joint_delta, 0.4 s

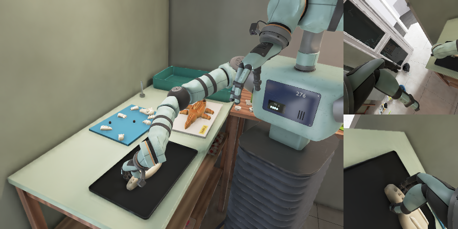R joints 78 34 -69 56 93 -128 148, 611 -260 878, -19 -7 -98, 34 -94 0, 34, tips 12 14 105, 18 60 105, 3 61 105. L joints 141 51 -90 96 130 -98 104, 467 26 1266, 0 0 -100, -100 0 0, 81, tips 13 10 103, 18 -89 104, 3 -90 105. Torso joints 244. Base. Camera 936 278 1474, -60 -65 -47, -74 67 2

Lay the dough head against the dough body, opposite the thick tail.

R500500500501500500500527t501486500i500518500m500517500
